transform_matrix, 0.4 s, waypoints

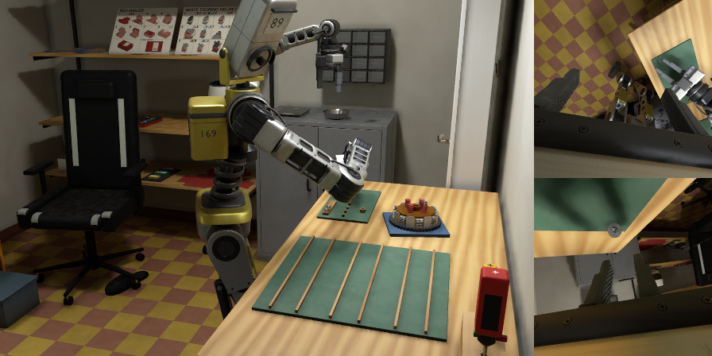R 398 171 66, -6 78 -63, -100 -8 0, 29. L 378 331 351, 0 0 -100, 35 -94 0, 110. Base. Camera -76 -1640 640, 11 95 -30, 99 -12 -1
right matrix: 0.045 -0.997 -0.064 0.398 -0.624 -0.079 0.778 0.171 -0.780 0.005 -0.625 0.066; gripper: 0.029
left matrix: 0.936 0.351 -0.001 0.378 0.351 -0.936 0.001 0.331 -0.001 -0.001 -1.000 0.351; gripper: 0.110
base: 0.000 0.000 0.000

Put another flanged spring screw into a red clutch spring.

right matrix: 0.094 -0.988 -0.122 0.400 -0.611 -0.154 0.777 0.170 -0.786 0.001 -0.618 0.024
